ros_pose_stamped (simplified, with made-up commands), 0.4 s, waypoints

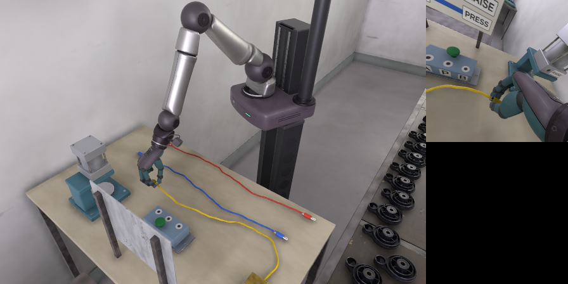R 574 132 68, -5 16 -98, 99 16 -3, 9, tips 15 31 124, 23 54 125, 7 56 125, -9 41 57, -21 41 51. Base. Camera 736 955 861, -35 -72 -60, -90 45 -1
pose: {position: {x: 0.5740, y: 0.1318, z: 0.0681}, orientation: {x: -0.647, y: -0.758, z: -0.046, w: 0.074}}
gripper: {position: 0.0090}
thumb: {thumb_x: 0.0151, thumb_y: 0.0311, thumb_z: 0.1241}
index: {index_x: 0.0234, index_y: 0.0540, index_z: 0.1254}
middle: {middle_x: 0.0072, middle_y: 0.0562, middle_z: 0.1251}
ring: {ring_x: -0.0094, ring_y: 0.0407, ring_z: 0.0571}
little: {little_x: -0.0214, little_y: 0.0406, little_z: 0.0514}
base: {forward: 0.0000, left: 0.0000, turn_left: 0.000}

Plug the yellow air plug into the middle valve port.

pose: {position: {x: 0.5609, y: 0.1742, z: 0.0821}, orientation: {x: -0.729, y: -0.655, z: -0.105, w: 0.168}}
gripper: {position: 0.0000}
thumb: {thumb_x: 0.0170, thumb_y: 0.0516, thumb_z: 0.1164}
index: {index_x: 0.0218, index_y: 0.0436, index_z: 0.1214}
middle: {middle_x: 0.0059, middle_y: 0.0460, middle_z: 0.1199}
ring: {ring_x: -0.0102, ring_y: 0.0425, ring_z: 0.0559}
little: {little_x: -0.0212, little_y: 0.0410, little_z: 0.0509}
